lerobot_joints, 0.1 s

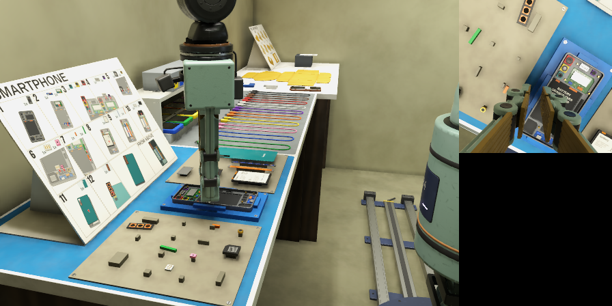R joints -31 35 121 -1 24 9, 588 329 862, 1 -1 -100, 39 -92 1, 18. Torso joints 78. Camera 363 976 1181, 26 -90 -35, -96 -27 -1
{"j1.pos": -30.8, "j2.pos": 35.2, "j3.pos": 120.5, "j4.pos": -1.4, "j5.pos": 24.0, "j6.pos": 9.3, "grip.pos": 10, "t1.pos": 77.5}

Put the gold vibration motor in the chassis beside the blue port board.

{"j1.pos": -34.0, "j2.pos": 35.0, "j3.pos": 121.5, "j4.pos": 0.1, "j5.pos": 23.5, "j6.pos": 1.9, "grip.pos": 10, "t1.pos": 77.5}
